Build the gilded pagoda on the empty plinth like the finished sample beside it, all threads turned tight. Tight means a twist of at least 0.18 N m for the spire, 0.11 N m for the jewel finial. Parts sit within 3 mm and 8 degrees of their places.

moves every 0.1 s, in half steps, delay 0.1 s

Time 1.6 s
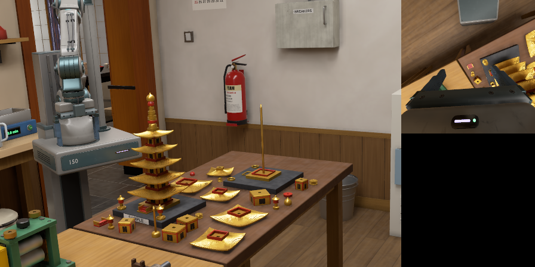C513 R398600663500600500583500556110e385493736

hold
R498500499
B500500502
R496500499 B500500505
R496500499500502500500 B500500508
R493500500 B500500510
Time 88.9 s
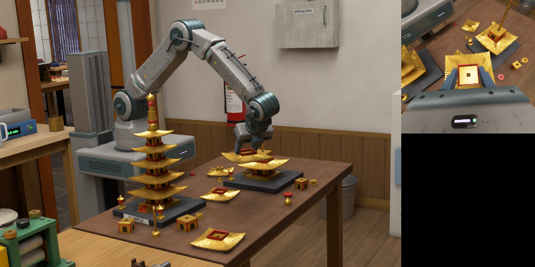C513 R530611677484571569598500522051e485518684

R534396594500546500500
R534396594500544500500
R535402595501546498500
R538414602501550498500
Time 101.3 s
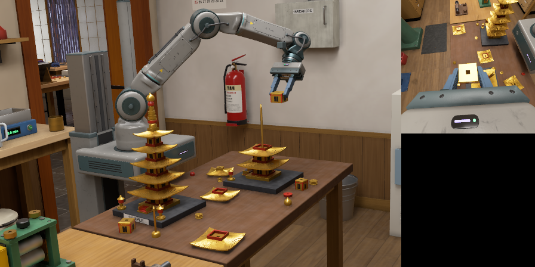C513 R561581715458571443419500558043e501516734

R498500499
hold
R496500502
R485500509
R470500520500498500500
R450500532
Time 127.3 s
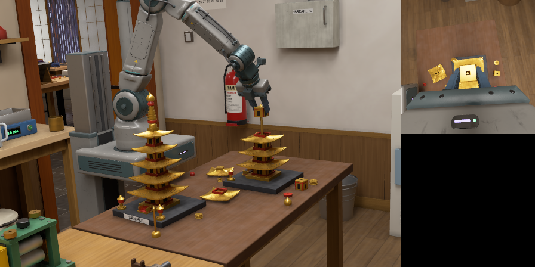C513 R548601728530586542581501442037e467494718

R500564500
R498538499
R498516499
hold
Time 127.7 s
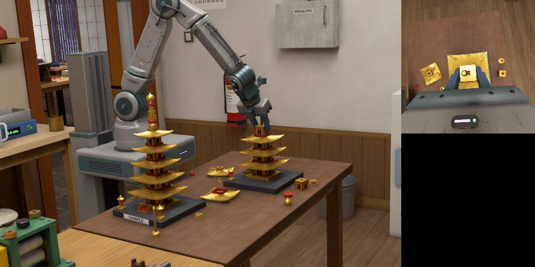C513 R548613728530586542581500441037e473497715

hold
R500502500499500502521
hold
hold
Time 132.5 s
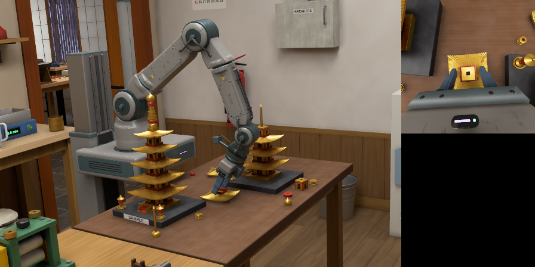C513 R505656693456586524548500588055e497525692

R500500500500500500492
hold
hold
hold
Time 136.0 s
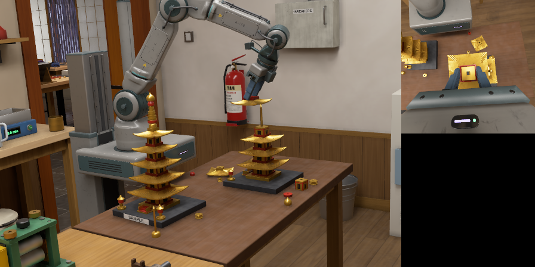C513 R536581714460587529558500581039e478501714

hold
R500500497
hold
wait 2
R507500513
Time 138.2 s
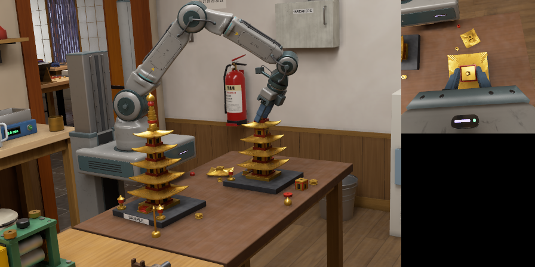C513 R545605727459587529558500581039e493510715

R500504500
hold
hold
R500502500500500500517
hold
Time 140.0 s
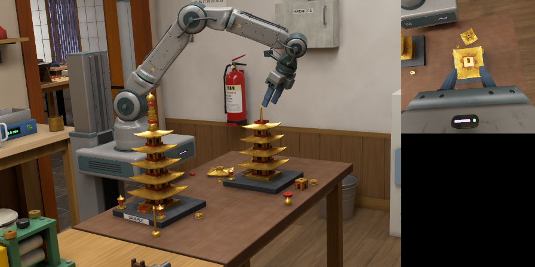C513 R557592717461587531562500578053e497515711

R560604448500508500500
R546618460500506500500
R540624465498506499500
R537628468
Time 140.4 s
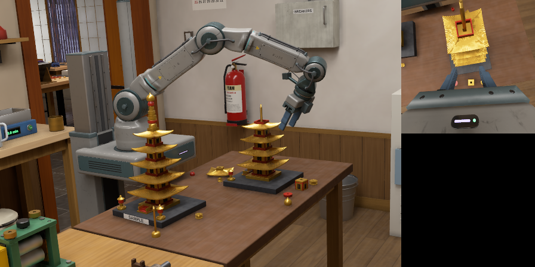C513 R568614708462586533566501575053e510533705

R536626470500504497500
R535622471501506498500
R532614472
R524590478498504499500
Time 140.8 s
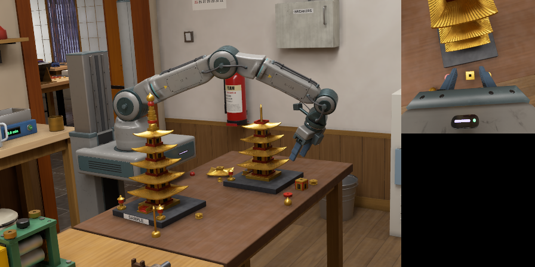C513 R575639702463586535569500573053e518554701

R515558487
R508526493
hold
hold
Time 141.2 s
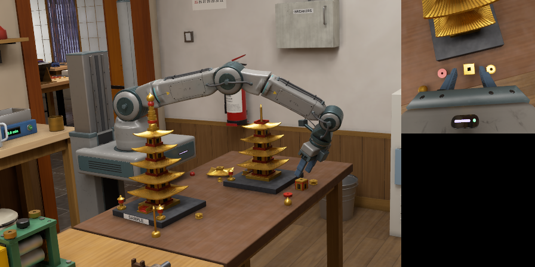C513 R577648700464587534569500572053e520561700

hold
hold
hold
R494510508
R490522513
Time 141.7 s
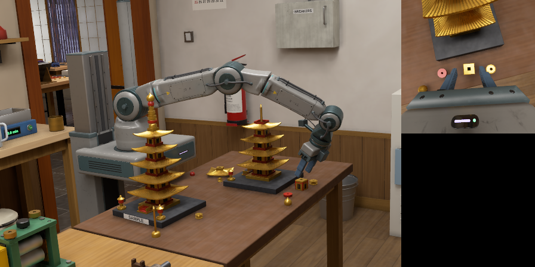C513 R577648700464587534569500572053e520561701

R490532513
R494538508
R496536505
R499528502
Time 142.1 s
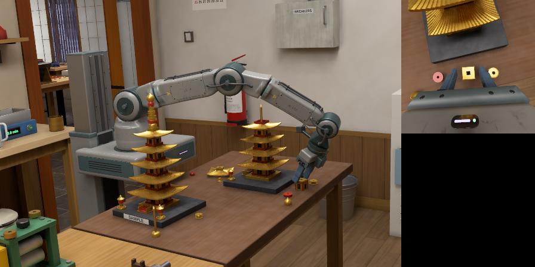C513 R576655702464587534569500572053e521563701

R500516500
hold
hold
R500498500500500500487
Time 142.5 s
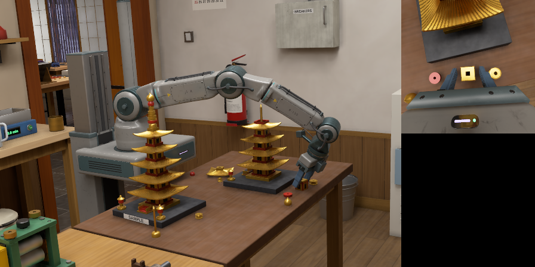C513 R576657702464587534569500572053e521565701

hold
hold
hold
R498500499500500500461
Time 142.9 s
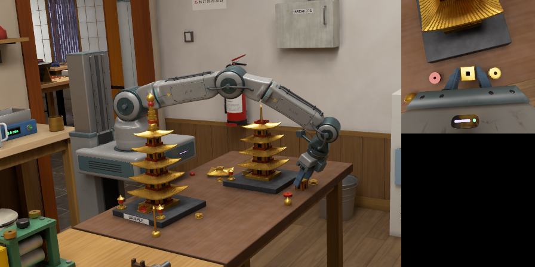C513 R576657702464587534569500572040e521565701

hold
hold
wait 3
R500480500
R498456503
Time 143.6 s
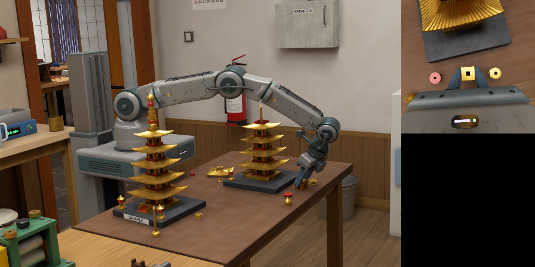C513 R575657702464587534569500572031e521564701

R487420513500498500500
R473396522502496501500
R463376532500494500500
R456372537500492500500
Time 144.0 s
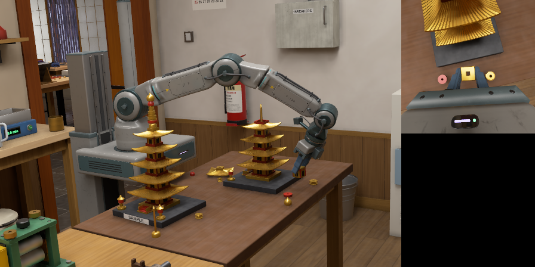C513 R572640705464587534568500573031e516545703

R454370540502490501500
R452370539502492501500
R452368539502492501500
R454368540500492503500
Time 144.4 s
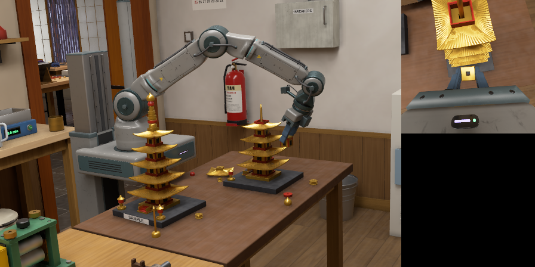C513 R563613713462587532564500577031e504523709

R457372540499492502500
R459380537500492500500
R465406529502494501500
R475436519502496501500
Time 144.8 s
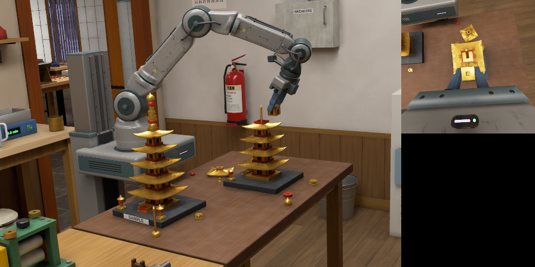C513 R554587721461587529559500581031e492510714

R490470510
hold
hold
hold
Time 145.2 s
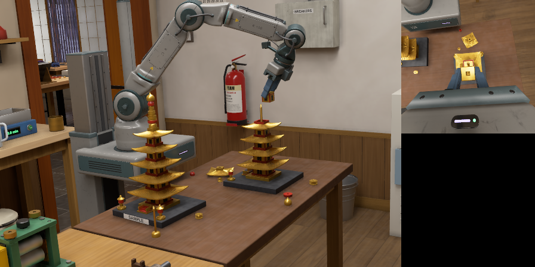C513 R552582723460587529558500581031e490508715

R498500499
R497498500
R490500507
R479502517500498500500
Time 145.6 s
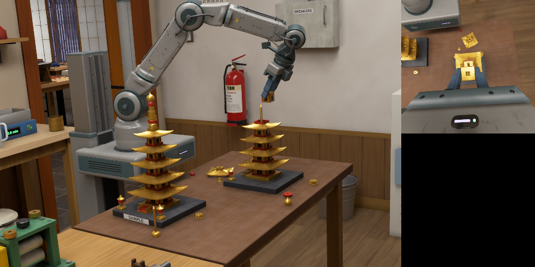C513 R551582723460587529558500581031e490508715

R471506521
R471508521
R480510513
R494512505
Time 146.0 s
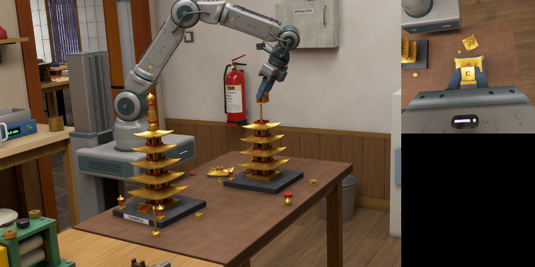C513 R546583727460587529558500582031e486505717

R500528500
R500546500
R500568500
R500580500
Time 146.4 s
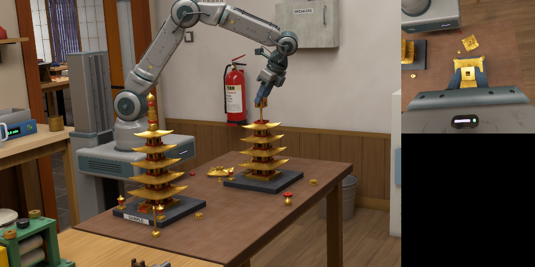C513 R546590727459587529558500582031e488507716

R501566498
R500540500
R498516499
hold
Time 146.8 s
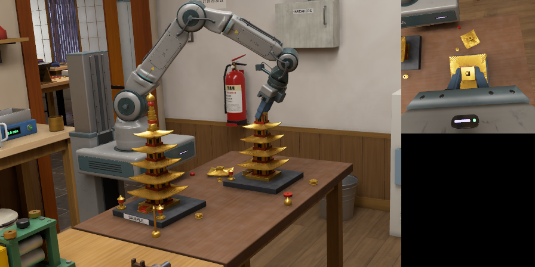C513 R546602727459587529558500582031e492509716

hold
R501504498499500502521
hold
hold
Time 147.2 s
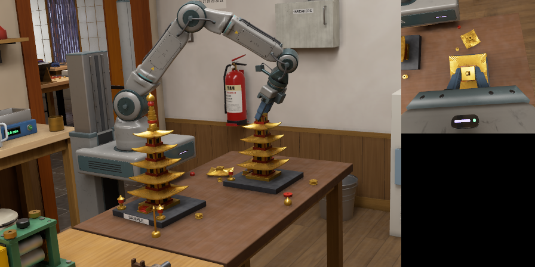C513 R546602727459586529558500582052e492510716

hold
hold
hold
R500480500
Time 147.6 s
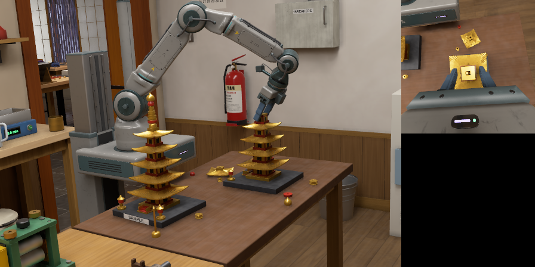C513 R546602727459586529558500582052e492510716

R500458500
R499434502
R495426504501494498500
R479436517500470500500
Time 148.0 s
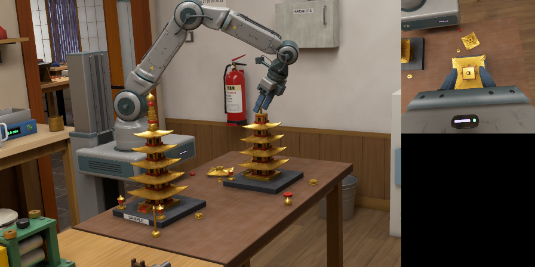C513 R545591727459587528557500582052e488506717

R460458532500444500497
R450490545500428500500
R446522544500422500500
R444556543499422502500
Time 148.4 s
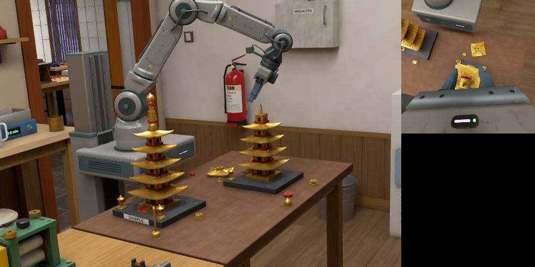C513 R536587735451587507514500599049e484502723

R446582544499422502497
R447598545500422500500
R449608544500424500500
R450610542500424500500
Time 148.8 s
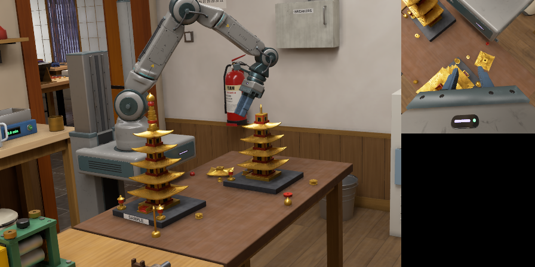C513 R525607744454587480460500592046e486503730

R451610543500424500500
R450610545500424500500
R450610545500426500496
R454604543503430500500
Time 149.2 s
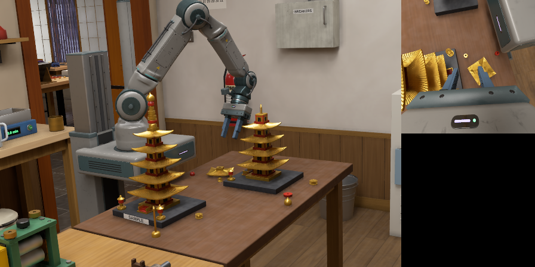C513 R515630753471586458418500557046e493509740

R458594538503436500500
R468570528500450500500
R480546520500468500500
R490522510501486498500
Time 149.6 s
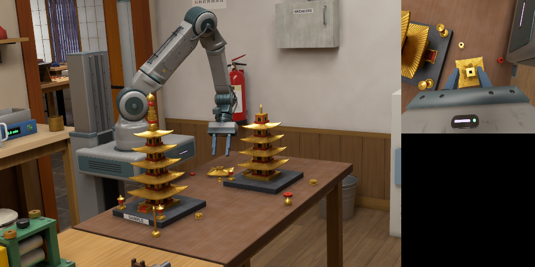C513 R508645760488586451403500524042e498516751

R496506502501496498500
hold
hold
hold
R500500500
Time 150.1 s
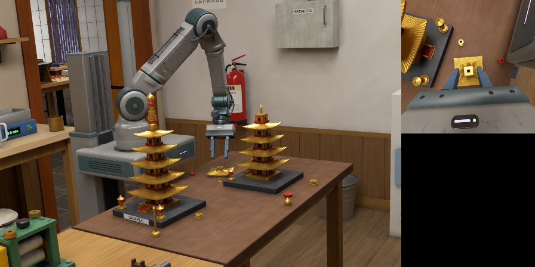C513 R508646760489587451403500522042e498516752

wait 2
R499520494
R497540490
R497550490
R499544494
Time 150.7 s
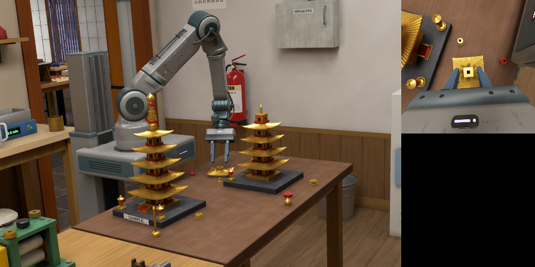C513 R507653758489587451403500523042e501521754

R500526497
R500510500
hold
R500500500502500501491
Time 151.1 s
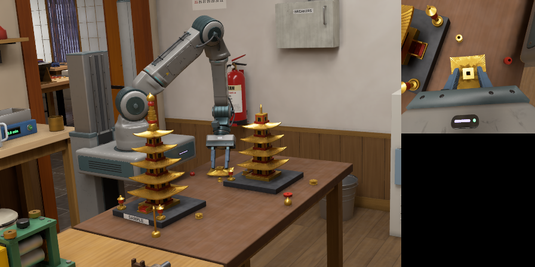C513 R507656758489587451403500523042e503524755

hold
hold
hold
R500498500498500499467
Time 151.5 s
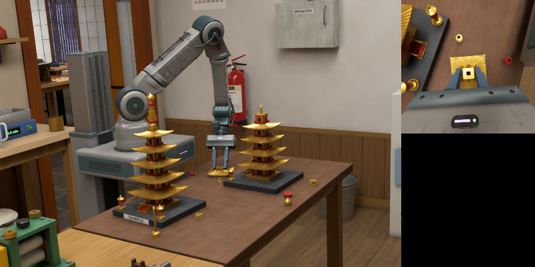C513 R507656758489587452403500523033e503523755

hold
R500500500500500500500
hold
hold
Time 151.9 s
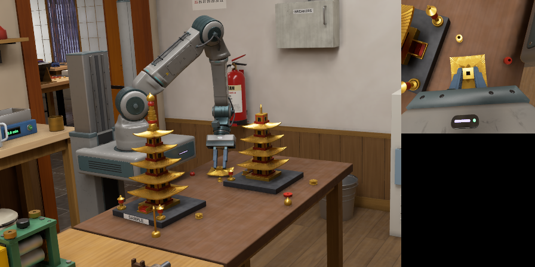C513 R508656758489587451403500523025e503524755

hold
R500482500
R501460498
R505430494500504500500
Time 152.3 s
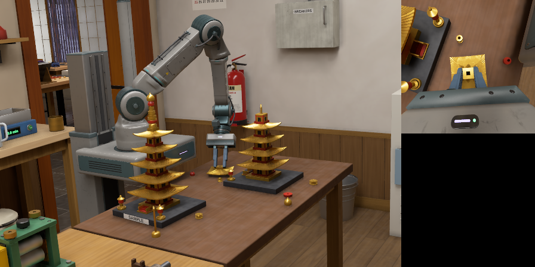C513 R508653758489587452403500523025e501521754

R513406487500506500500
R520386480500510500500
R524378476499512502500
R525374474497512500500
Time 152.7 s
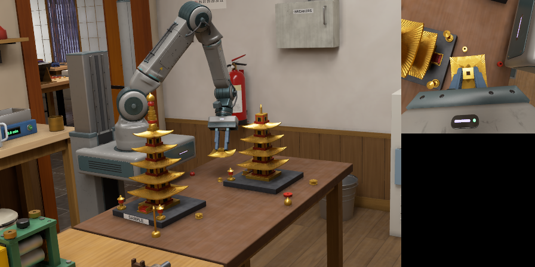C513 R511631755486587453404500529025e489507743

R527374475498512499500
R527374475500512500500
R529374472499512502500
R538380464499516502500
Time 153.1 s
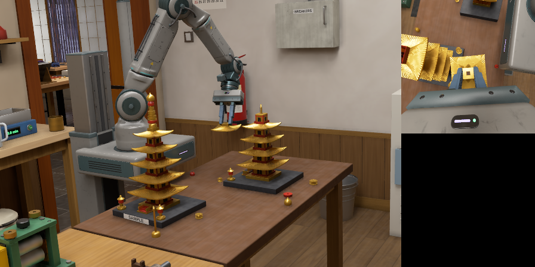C513 R517605750482587454407500537025e473496736

R549388457497520500500
R559404447500526500500
R564424440500528500500
R555450449497524500500
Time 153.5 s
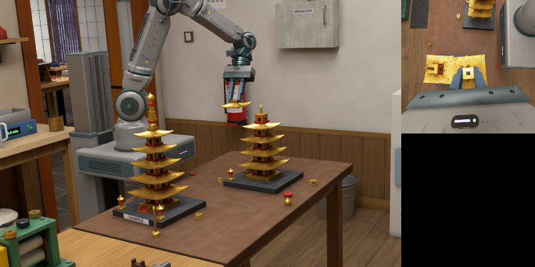C513 R527584740474587458414500552025e470495732

R538472464497516500500
R522488481498508499500
hold
hold
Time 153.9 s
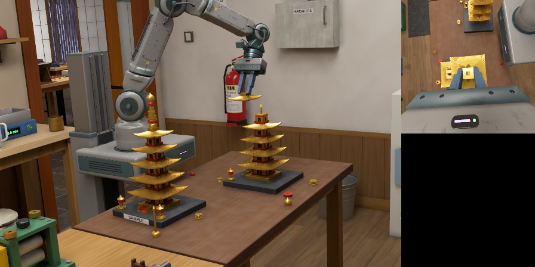C513 R533580735471587459418500558025e473496731

hold
R512500491
R525500481
R543502467
R555504459
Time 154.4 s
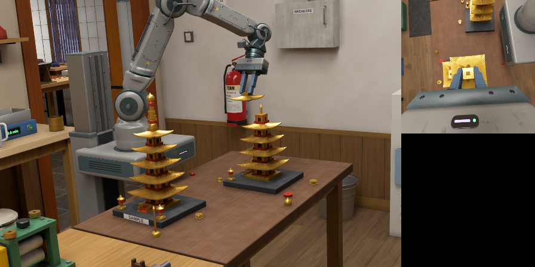C513 R536581732471587459418500558025e476498730

R551506461
R538510471
R519510485500500500500
R506510495
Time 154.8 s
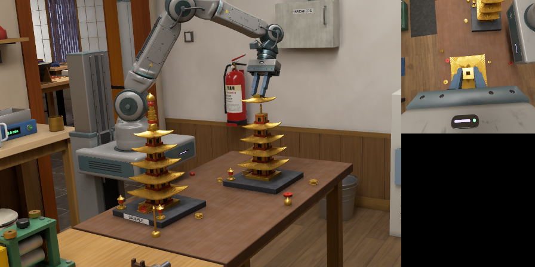C513 R545582725471587459419500558025e482501727

R498520499
R497530500
R500538500
R500540500
